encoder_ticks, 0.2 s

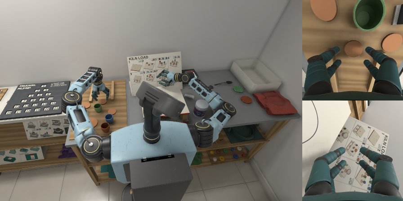R joints 62 56 -53 97 91 -43 -20, 628 -164 172, 61 64 -46, 28 37 89, 32, tips 19 -24 131, 19 25 131, -19 24 131, -19 -24 131. L joints 103 31 -114 56 -71 82 111, 608 270 63, -1 -1 -100, 0 100 -1, 57, tips 18 37 131, 19 -37 131, -19 -37 131, -19 37 131. Torso joints 638. Base. Camera -297 70 918, 69 -13 -72, -16 -99 2
2750,2685,1439,3153,3088,1561,1817,32,19,-24,131,19,25,131,-19,24,131,-19,-24,131,3216,2402,747,2684,1245,2979,3311,57,18,37,131,19,-37,131,-19,-37,131,-19,37,131,638,0,0,2048

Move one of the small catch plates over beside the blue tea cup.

2750,2685,1439,3153,3088,1561,1817,32,19,-24,131,19,25,131,-19,24,131,-19,-25,131,3182,2405,742,2687,1234,2941,3310,58,19,37,131,19,-37,131,-19,-37,131,-19,37,131,638,0,0,2048
